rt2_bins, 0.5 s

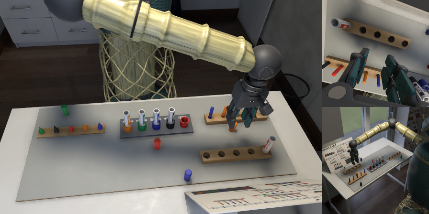R 781 137 153, -1 0 -100, -20 -98 0, 39. Camera 1171 -267 781, -61 22 -76, 32 95 2

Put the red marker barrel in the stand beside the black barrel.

0 177 195 114 128 128 128 166
